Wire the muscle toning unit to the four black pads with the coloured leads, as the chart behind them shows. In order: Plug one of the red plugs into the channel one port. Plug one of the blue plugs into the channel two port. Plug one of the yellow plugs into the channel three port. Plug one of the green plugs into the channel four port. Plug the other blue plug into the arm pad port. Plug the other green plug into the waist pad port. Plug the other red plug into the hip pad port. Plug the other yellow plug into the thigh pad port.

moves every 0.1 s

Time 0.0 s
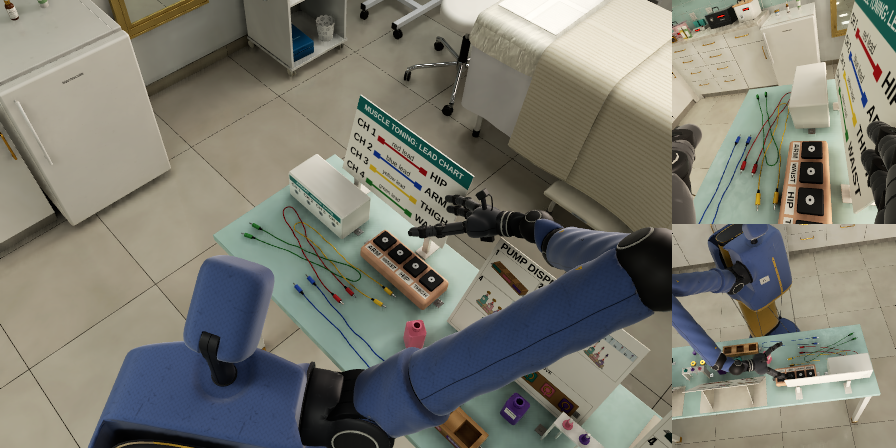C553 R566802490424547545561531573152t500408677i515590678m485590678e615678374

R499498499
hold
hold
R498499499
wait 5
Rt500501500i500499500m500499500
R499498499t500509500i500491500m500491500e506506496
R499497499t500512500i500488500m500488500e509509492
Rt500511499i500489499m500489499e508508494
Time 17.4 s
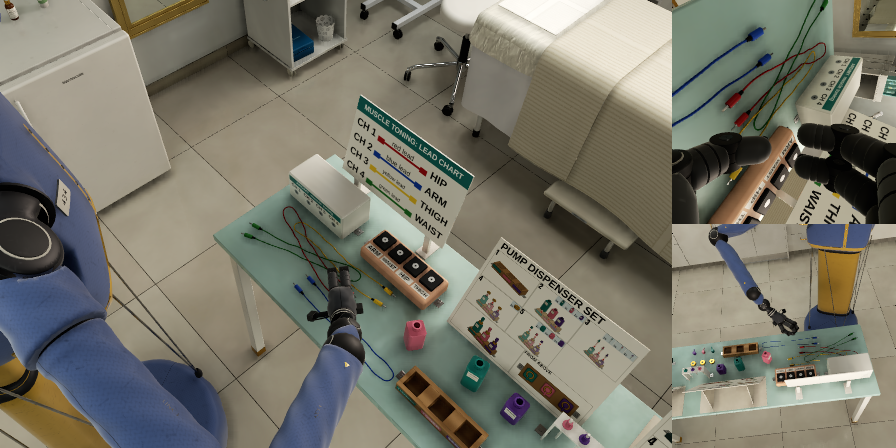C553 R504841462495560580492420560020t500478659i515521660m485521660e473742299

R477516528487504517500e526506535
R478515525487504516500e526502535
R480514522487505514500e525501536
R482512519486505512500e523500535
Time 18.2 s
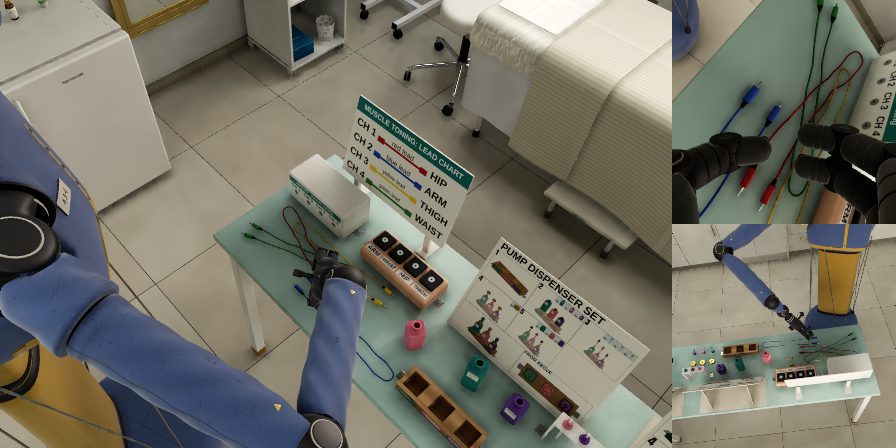C553 R489853477481582554528452583020t500478659i515521660m485521660e492743329

R491504509486506505500e518493534
R493503507486506503500e517492535
R494502506487506502500e515492532
R496501504487506501500e514491531
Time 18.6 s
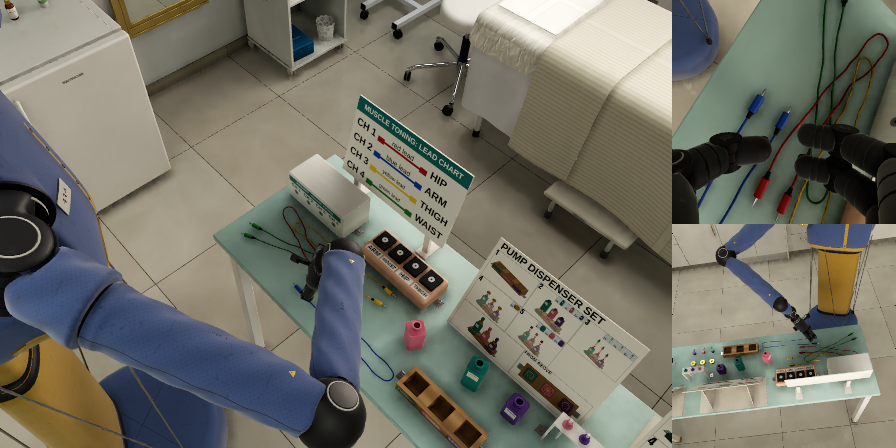C553 R487855479481590539539470587020t500478659i515521660m485521660e499739343

R498500503488506500500e513490531
R500499502488506499500
R500498501489506498500e511489528
R501497501490506498500
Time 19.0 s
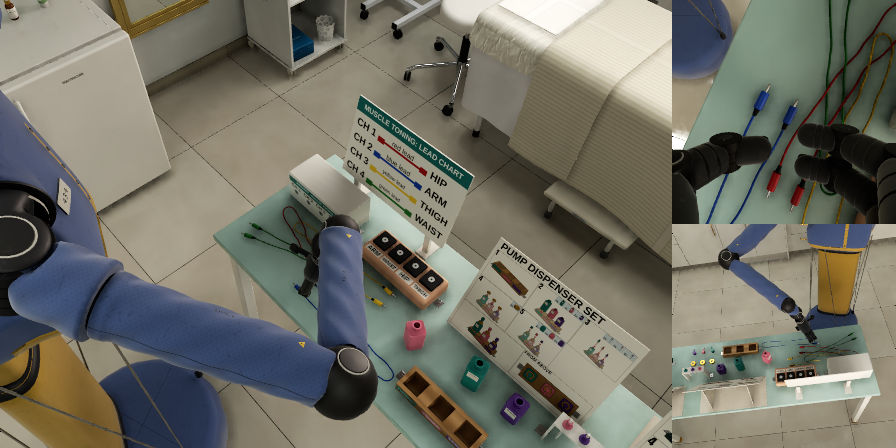C553 R487855479486596526546483587020t500478659i515521660m485521660e504735355

R502496501491506497500e509488526
R503496500491506497500e508488525
R504495501492505497500e507489524
R504495500492505497500e506491522
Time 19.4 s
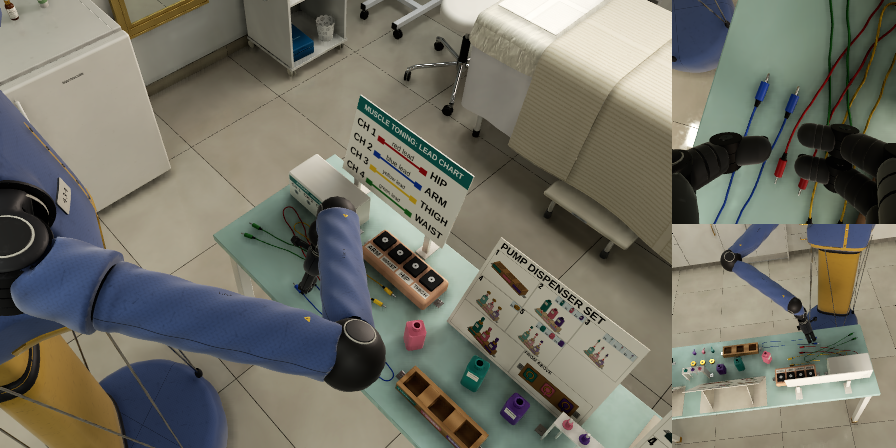C553 R489854479491598515553492584020t500478659i515521660m485521660e507730365

R504494500493505496500e505492521
R504495499494504496500e505490518
R504495500495504496500
R505494500495504496500
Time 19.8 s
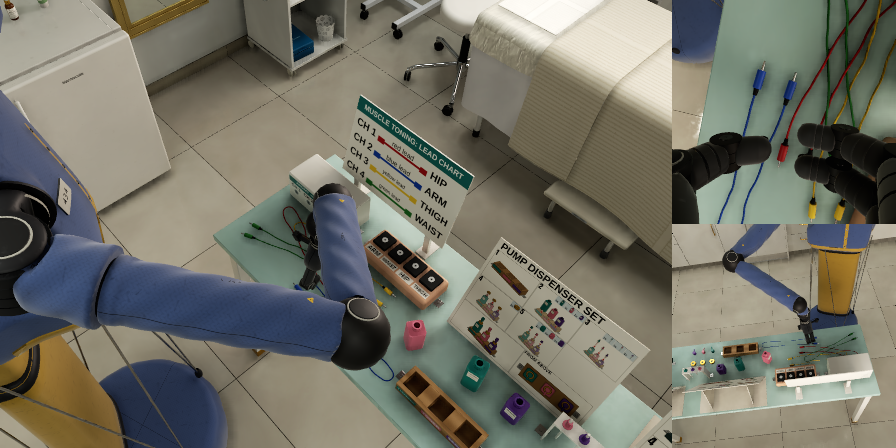C553 R492852478498600508559495581020t500478659i515521660m485521660e509726372

R504495500495503497500
R503495500496502497500
R503495500497502497500e502493510
R502496500497502497500
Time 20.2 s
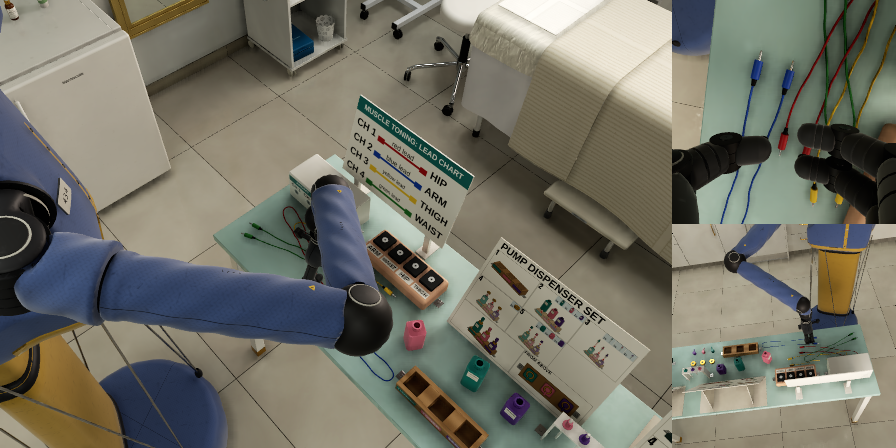C553 R494851478502600503561497579020t500478659i515521660m485521660e510724377

R501496501498502498500
R500497500
R501497500499501499500
hold
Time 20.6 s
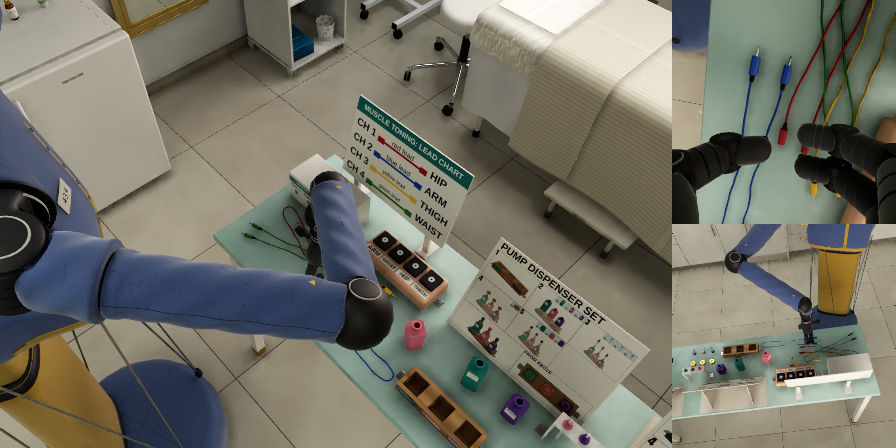C553 R495850478504600501563497578020t500478659i515521660m485521660e510723380

hold
hold
R496508502
R495519502
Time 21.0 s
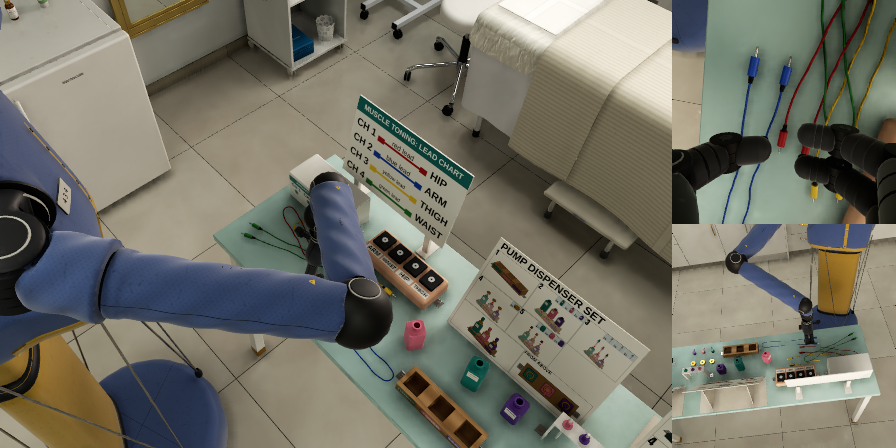C553 R495853478504600501563497578020t500478659i515521660m485521660e510723380

R495527502e497516506
R497529501500500499500
R500525499
R503519497
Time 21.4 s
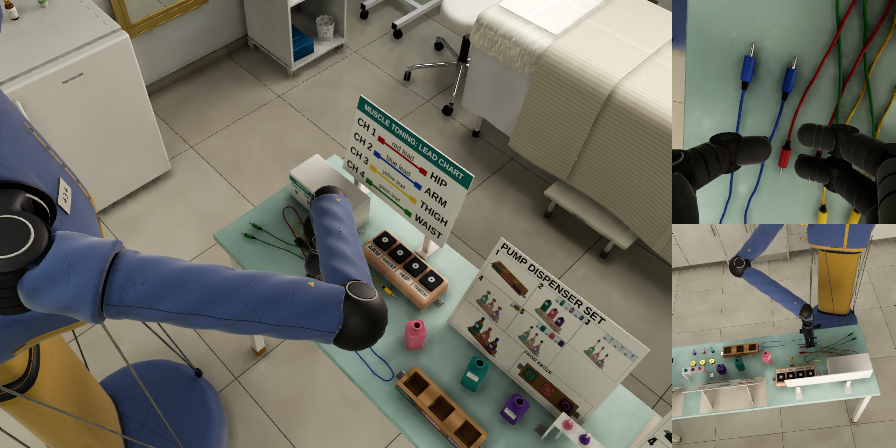C553 R495864478504600500563497578020t500478659i515521660m485521660e509730383

R503509498
hold
hold
hold
R499499500t500504500i500496500m500496500
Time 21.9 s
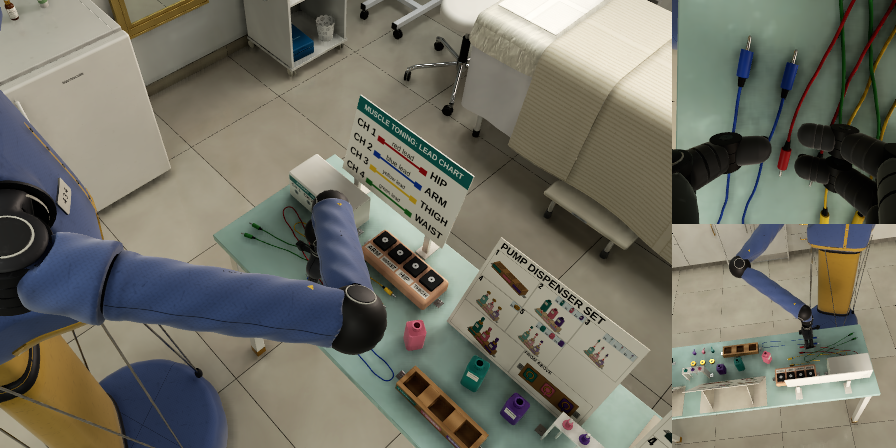C553 R495866478505600501563497578020t500478659i515521660m485521660e508732382

R500501499t500504498i500497499m500497499
R501503499t500503500i500497500m500497500
R502503499t500503498i500497498m500497498
R502503499t500499500i500499500m500499500
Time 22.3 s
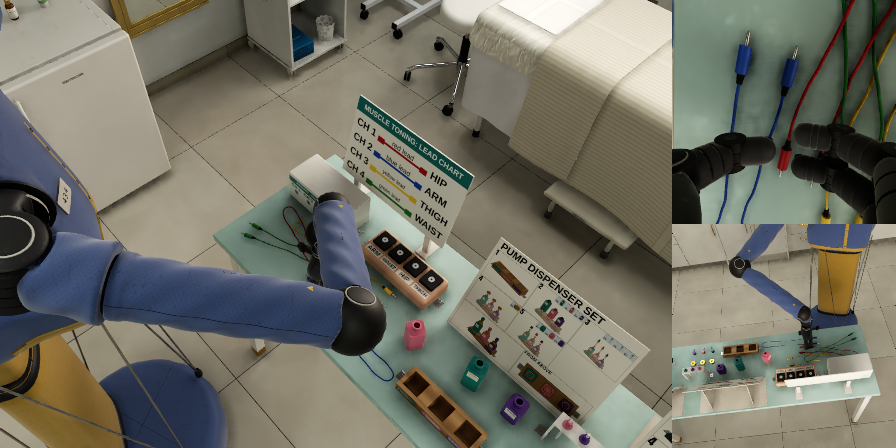C553 R496868477504600501563497578013t500482658i515517660m485517660e508733382

R502503499t500503499i500496499m500496499
R502503499t500499501i500501501m500501501
R502503499500501500500
R502503499t500499501m500502501
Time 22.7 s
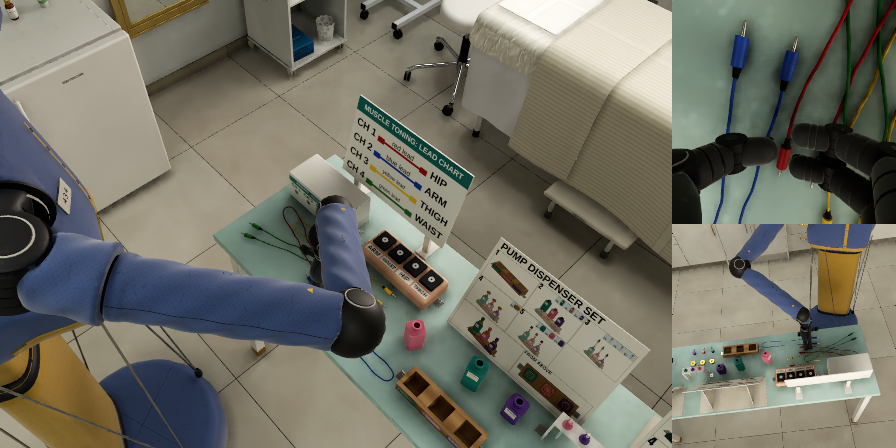C553 R498870476504600501563497577012t500482658i515516660m485516660e508734381

R502503499
R502503499
R501504499
R501504499
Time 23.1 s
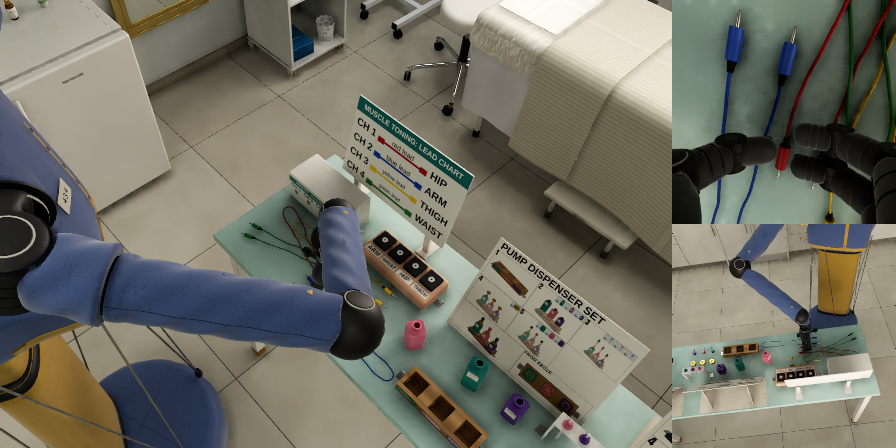C553 R499872476504600501564497577013t500482658i515517660m485517660e508735381

R502503499
R502502499500501499500
R501502499
R501502499e500500501
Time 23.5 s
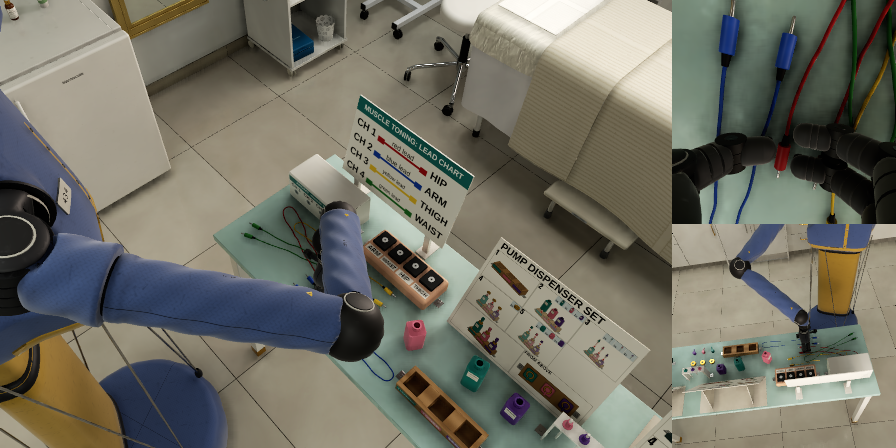C553 R500873475505600500564496577013t500482658i515517660m485517660e507736380

R501502498
R501502499
R500502499
R498500498499501500500
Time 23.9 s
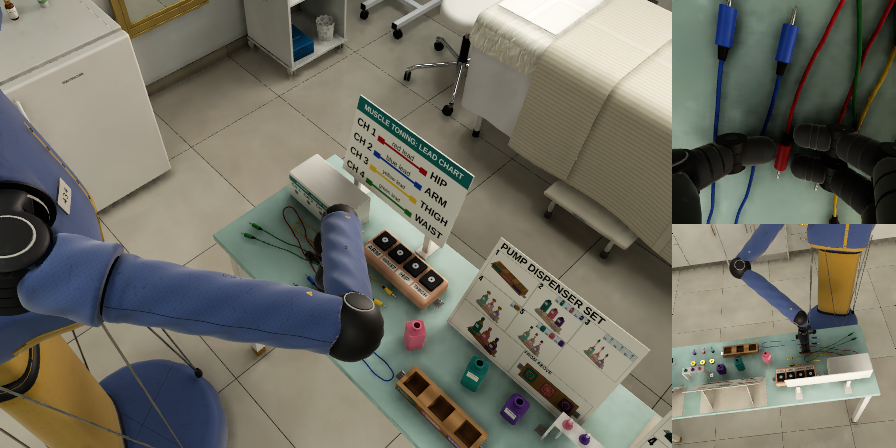C553 R501875475505600501564496577013t500482658i515517660m485517660e507736380

R495499497499502501500
R494499497500503501500
R494499497500503500500
R495499497499503500500
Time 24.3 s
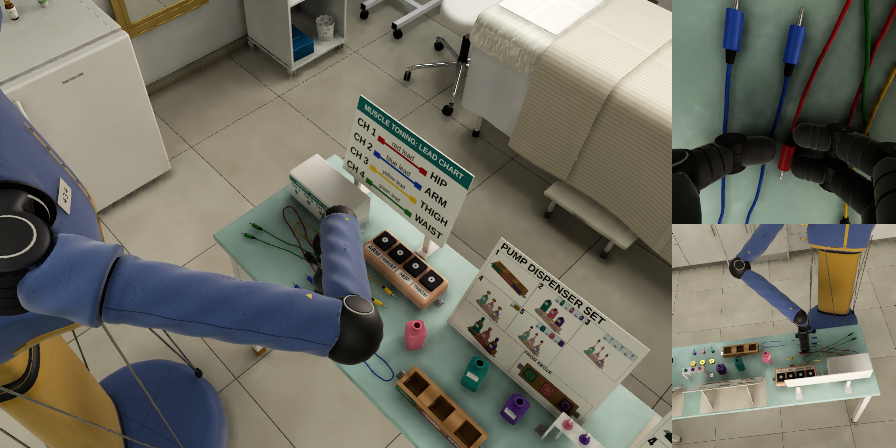C553 R499875473504600500567497574013t500482658i515517660m485517660e507737379

R495500497499503501500
R495500497499503501500
R495501497499503501500
R497501499
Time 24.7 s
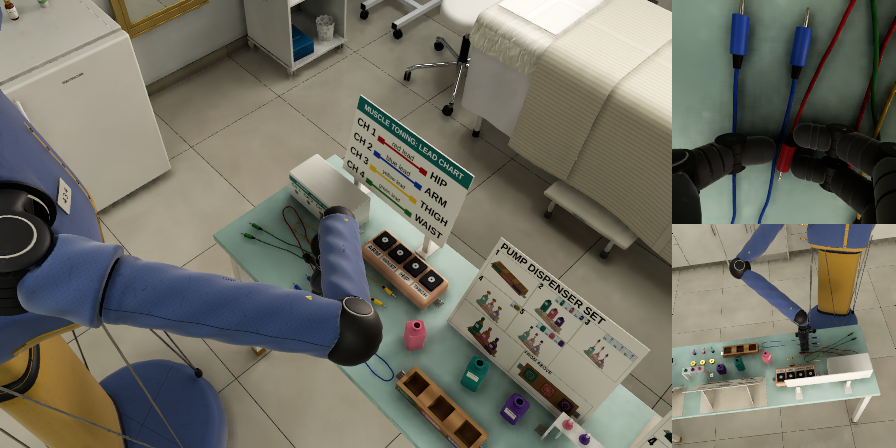C553 R498875472503600498570499571013t500482658i515517660m485517660e507737379

R499502501
R500501501
hold
R499499500
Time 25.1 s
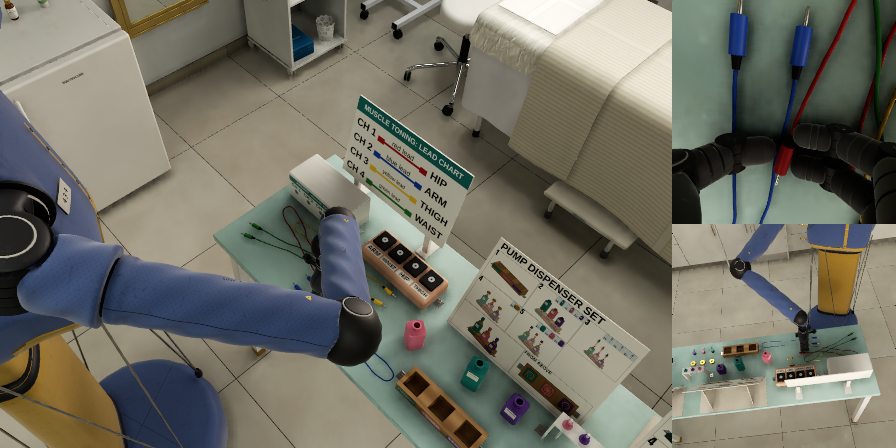C553 R498876472502600498571500571013t500482658i515517660m485517660e507738379

hold
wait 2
Ri500500501
hold
R498499501499502500500t500505500i500496500m500495500
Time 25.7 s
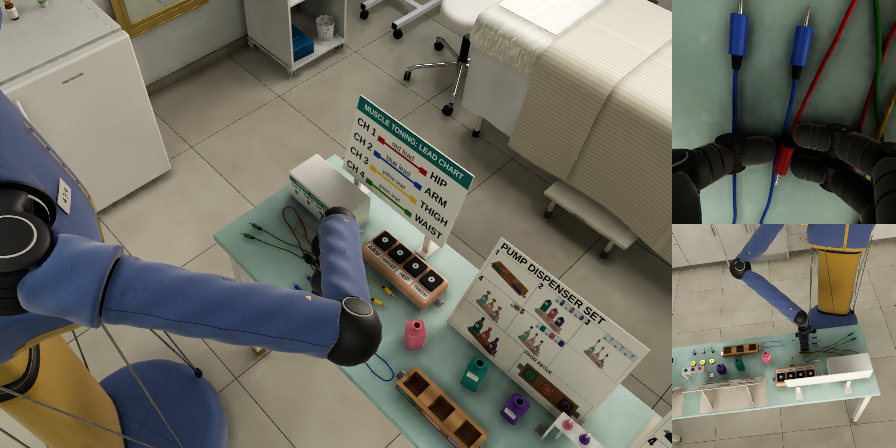C553 R498876472502600498571500571013t500482658i515517660m485517660e507738379

R498499503499507500500i500495500
R499499504500509500500i500495500m500495500
Rt500499500i500499500m500500499
Rt500505497i500496498m500495497
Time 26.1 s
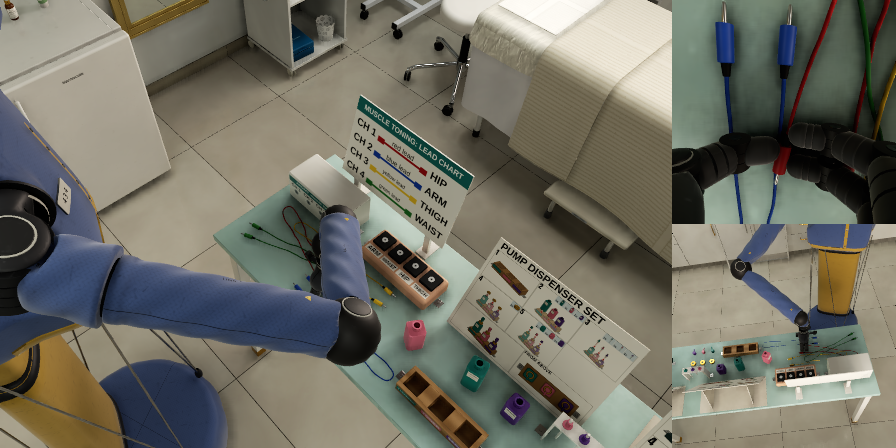C553 R498876472502600497577500564006t500484659i515513660m485513661e506739380

R498499501t500513492i500491494m500489494
Rt500518489i500486492m500485492
Rt500517489
Rm500486492
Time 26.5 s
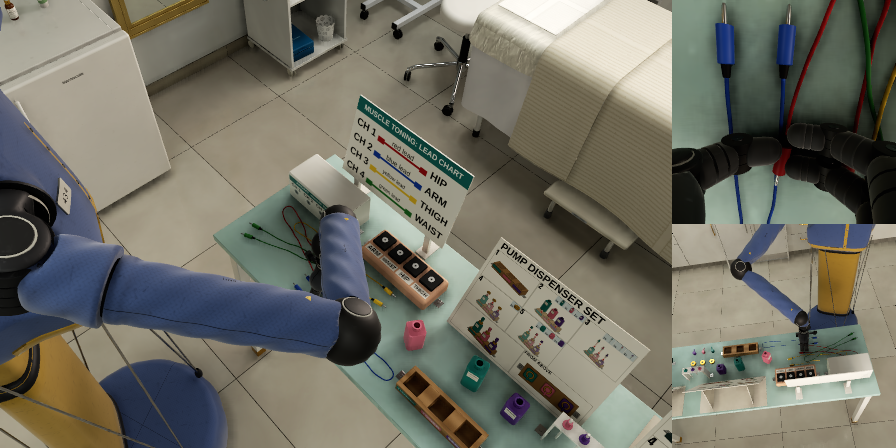C553 R497876472502600497577500564003t500487658i515512659m485512659e506739380

Rt500517489
Ri500486493
hold
R499496501
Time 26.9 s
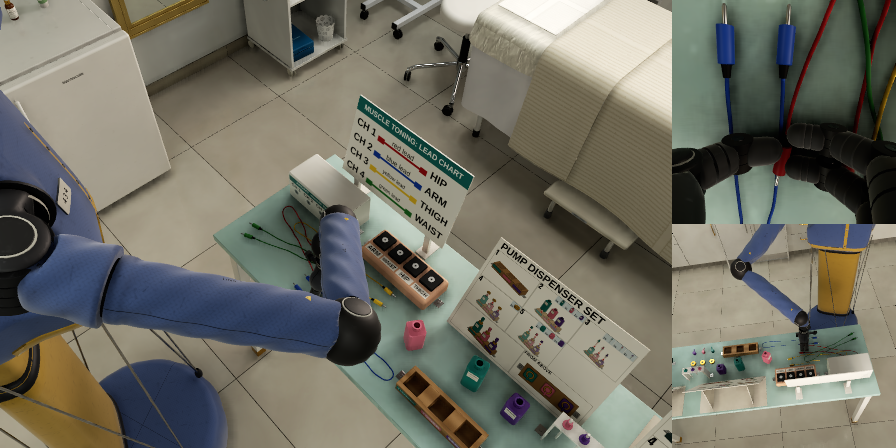C553 R497876472502600497577500564002t500487658i515512659m485512659e506739380

R499489501
R498482501500499500500
R497479502500495501500
R495479506501490502500
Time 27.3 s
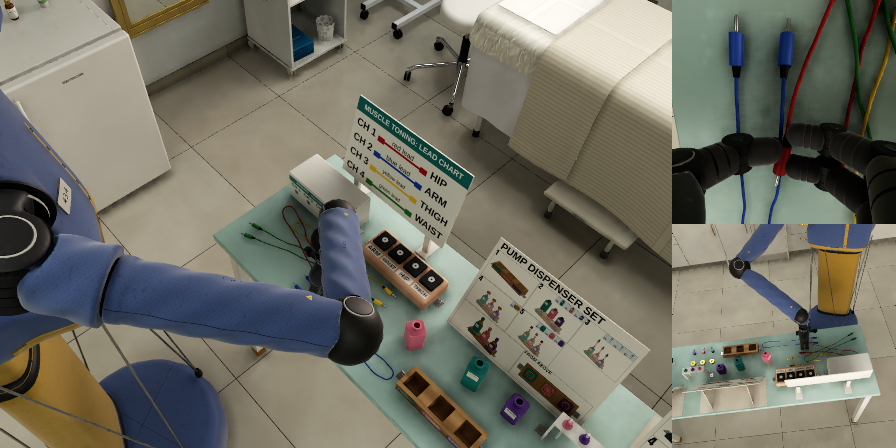C553 R497870473501600498575500567002t500487658i515511659m485512659e507736379

R491478513502485503500e504486504
R485479520502481503500e504487511
R480479528503478503500e504488517
R476482534504476504500e503491520
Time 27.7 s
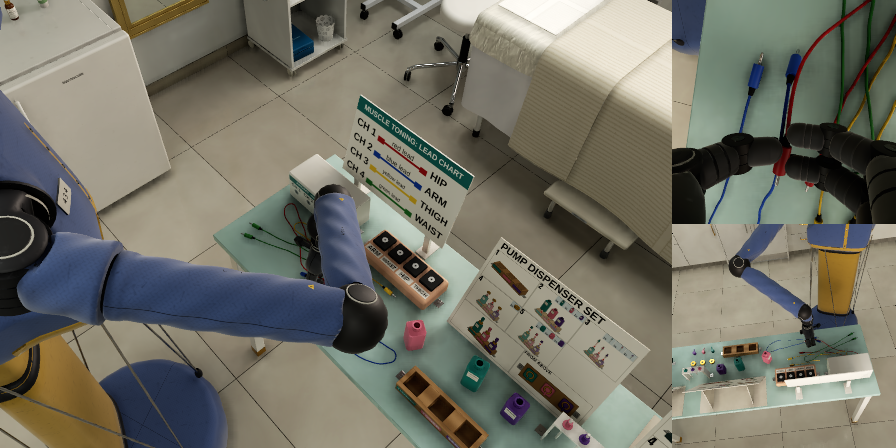C553 R491862481497600502554500584002t500487658i515512660m485512659e509730383

R475485537504475504500
R474488538504475503500
R473492538505476503500
R474494539506477503500e498501529
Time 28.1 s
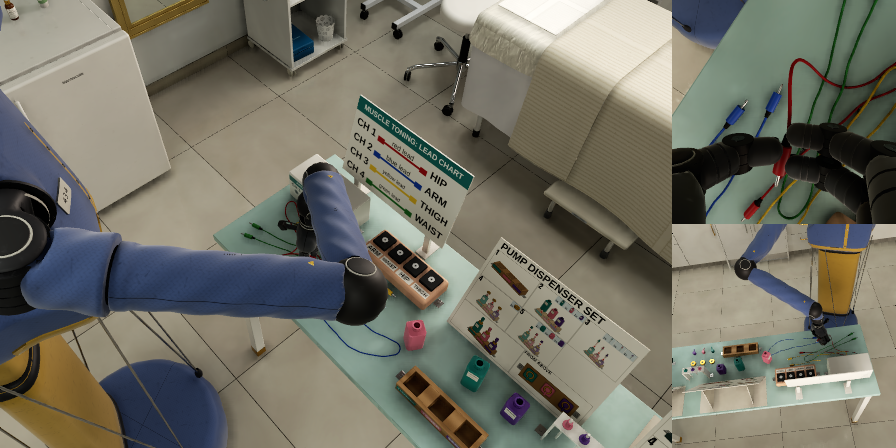C553 R481857497491599506520496598002t500487658i515511660m485512659e509729395

R473497540506476502500e498499530
R475499541506476501500e496502532
R474501541507477502500e495504530
R475503542507477502500e494504530
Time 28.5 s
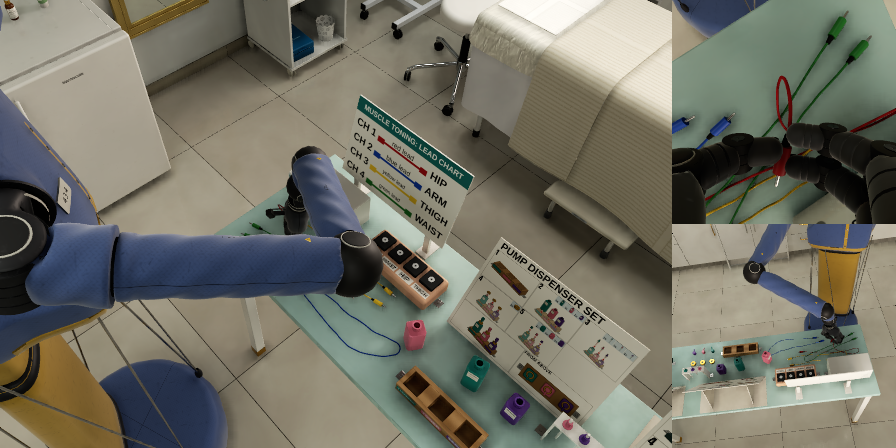C553 R470857515485598510485487598002t500487658i515511660m485512659e507729410

R476506542508477501500t500515490i500488493m500486493e492507533
R478507542508477500500t500513492i500489494m500488494e491507532
R479509541509477500500t500511494i500491496m500490496e490508532
R482511540509477500500t500509495i500493496m500492496e489508532
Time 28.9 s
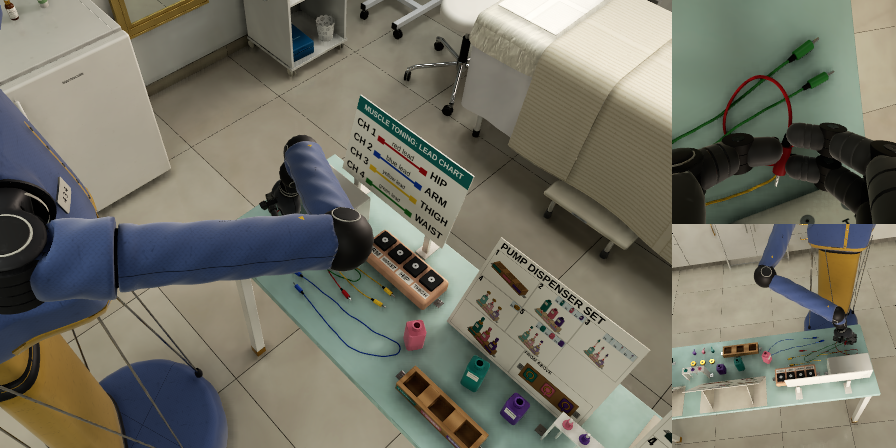C553 R460860533479597515452476585002t500487658i515511660m485512660e503731425

R486511537509478500500t500506496i500495497m500493497e490506528
R491510534509480499500t500504498i500496498m500495498
R497509528508483499500t500503499i500497499
R501507522506487499500t500504498
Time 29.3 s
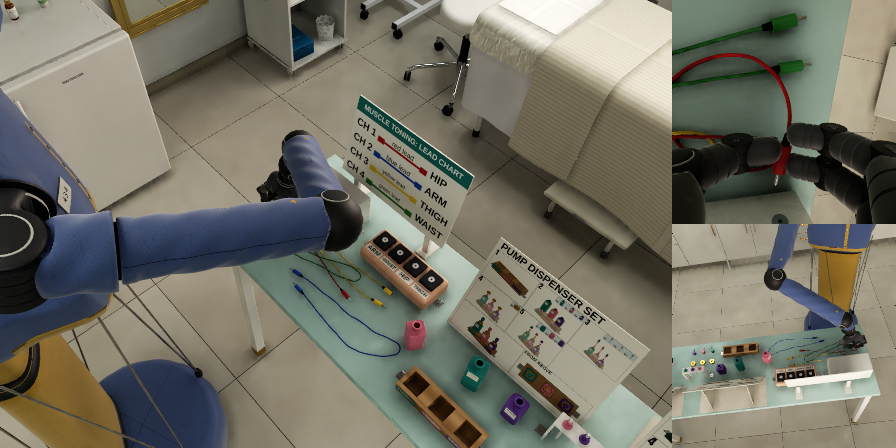C553 R456865547474595519429468563003t500486659i515512660m485512661e499733437

R507503517504492499500
R508500512502496499500t500505497i500496498
R506499506t500506497m500494497
R501499502501500500500
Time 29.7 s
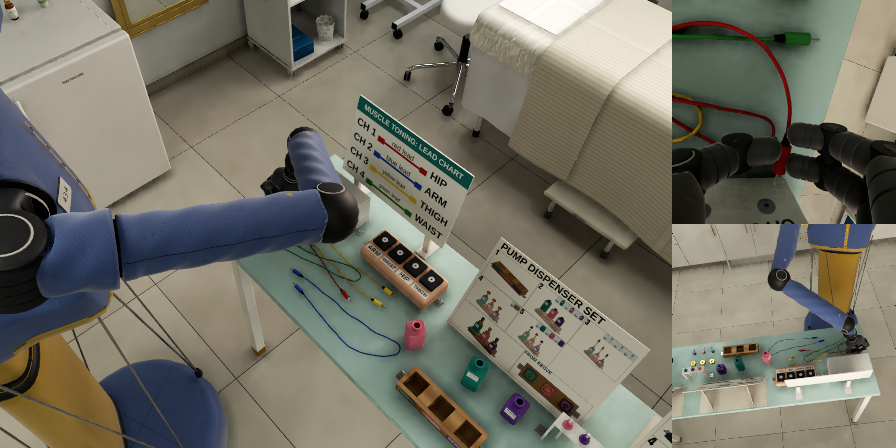C553 R459866553473594520424466556003t500486659i515512660m485512661e497733441

Rt500506496i500495497
hold
Rt500507496i500494497m500492496
R500500501
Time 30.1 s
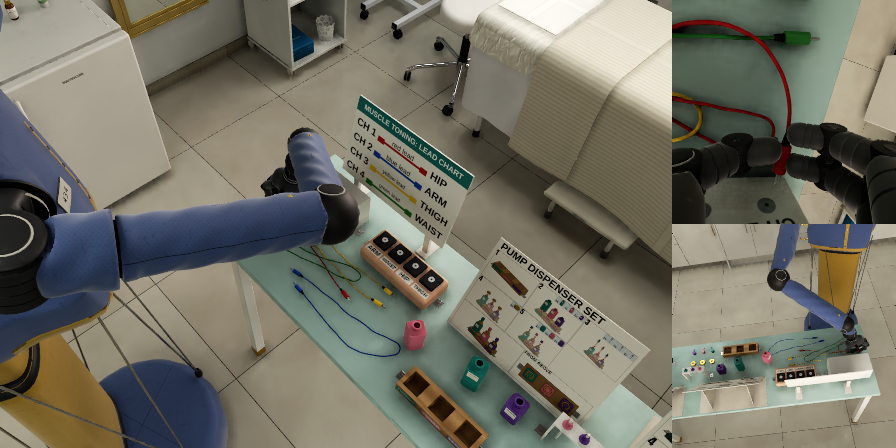C553 R459866553473594521424466556003t500487658i515512660m485512661e498733440

R502500502499499500500t500504498i500497498m500495498
R503499503
R504499504499499500500
R504500504499499501500
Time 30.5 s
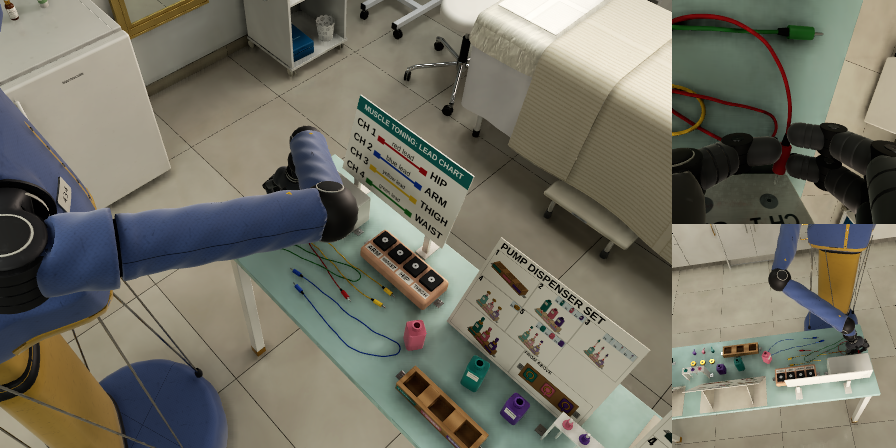C553 R460866554472594520424466555003t500486659i515512660m485512661e497733442

R503500504
R503500504499500500500
R504499504499499500500
R503499504
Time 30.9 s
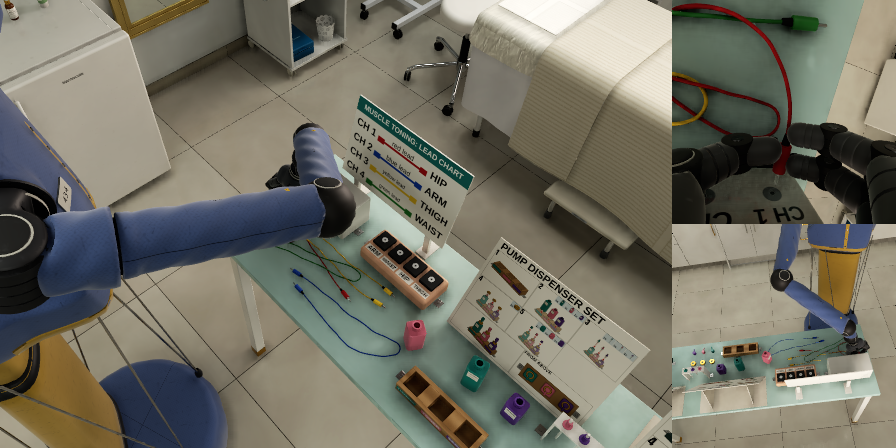C553 R462867555471594518424466555003t500486659i515512660m485513661e496733444

R503499503
R502499503499500500500
R502499504
R502499504500500500500
